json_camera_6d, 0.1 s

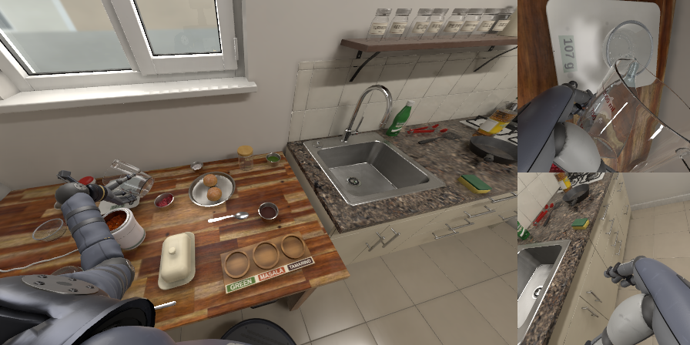R 576 217 300, -27 -12 96, 96 -1 27, 96, tips 15 -12 123, 21 106 124, 4 106 125, -13 107 122, -28 104 102. L -552 50 756, 43 -40 81, 45 -68 -58, 96, tips 15 13 123, 20 -109 123, 3 -105 126, -13 -102 122, -28 -101 104. Base. Head 16 44. Camera 677, 0 -72 -69
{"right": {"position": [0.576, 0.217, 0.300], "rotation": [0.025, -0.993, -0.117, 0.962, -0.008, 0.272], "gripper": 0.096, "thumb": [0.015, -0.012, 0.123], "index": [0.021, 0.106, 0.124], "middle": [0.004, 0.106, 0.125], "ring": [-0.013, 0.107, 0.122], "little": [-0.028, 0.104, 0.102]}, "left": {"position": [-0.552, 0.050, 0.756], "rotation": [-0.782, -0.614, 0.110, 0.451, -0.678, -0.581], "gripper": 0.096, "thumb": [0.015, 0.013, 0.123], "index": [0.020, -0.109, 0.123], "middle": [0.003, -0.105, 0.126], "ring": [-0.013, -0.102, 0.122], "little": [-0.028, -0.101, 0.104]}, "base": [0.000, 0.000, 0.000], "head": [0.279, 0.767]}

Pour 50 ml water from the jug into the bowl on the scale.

{"right": {"position": [0.576, 0.217, 0.300], "rotation": [0.025, -0.993, -0.118, 0.962, -0.008, 0.272], "gripper": 0.096, "thumb": [0.015, -0.012, 0.123], "index": [0.021, 0.106, 0.124], "middle": [0.004, 0.106, 0.125], "ring": [-0.013, 0.107, 0.122], "little": [-0.028, 0.104, 0.102]}, "left": {"position": [-0.552, 0.048, 0.754], "rotation": [-0.789, -0.602, 0.125, 0.433, -0.689, -0.582], "gripper": 0.090, "thumb": [0.017, -0.034, 0.126], "index": [0.019, -0.079, 0.129], "middle": [0.004, -0.092, 0.127], "ring": [-0.013, -0.102, 0.122], "little": [-0.028, -0.101, 0.104]}, "base": [0.000, 0.000, 0.000], "head": [0.279, 0.766]}
